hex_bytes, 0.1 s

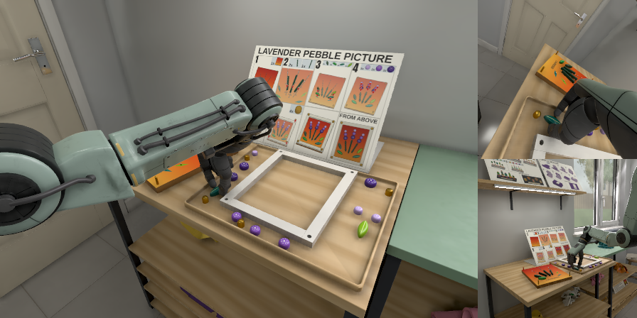R -73 391 525, 0 100 1, -62 -1 78, 9, tips 20 36 148, 21 77 151, 8 53 90, -13 49 80. Base. Camera 416, -3 52 85, 100 6 0

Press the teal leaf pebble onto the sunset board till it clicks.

800800800800800800F9F80181E8008057DA7F9800800800800800800800800800
